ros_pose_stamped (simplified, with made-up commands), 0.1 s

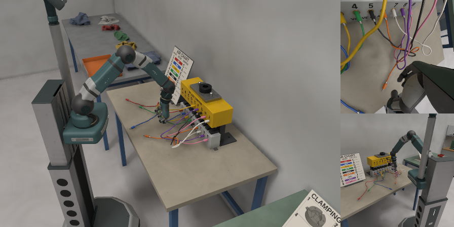R 431 246 971, -63 31 -71, 39 -66 -64, 15, tips 17 26 107, 17 68 108, 6 43 74. Base. Camera 516 -1315 2060, 0 83 -56, 100 0 -1
pose: {position: {x: 0.4307, y: 0.2460, z: 0.9709}, orientation: {x: -0.872, y: -0.308, z: 0.265, w: 0.273}}
gripper: {position: 0.0151}
thumb: {thumb_x: 0.0172, thumb_y: 0.0256, thumb_z: 0.1067}
index: {index_x: 0.0171, index_y: 0.0681, index_z: 0.1078}
middle: {middle_x: 0.0062, middle_y: 0.0435, middle_z: 0.0742}
base: {forward: 0.0000, left: 0.0000, turn_left: 0.000}

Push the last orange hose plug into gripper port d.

pose: {position: {x: 0.4039, y: 0.2405, z: 0.9463}, orientation: {x: -0.935, y: -0.105, z: 0.244, w: 0.233}}
gripper: {position: 0.0150}
thumb: {thumb_x: 0.0174, thumb_y: 0.0252, thumb_z: 0.1065}
index: {index_x: 0.0170, index_y: 0.0683, index_z: 0.1078}
middle: {middle_x: 0.0062, middle_y: 0.0435, middle_z: 0.0743}
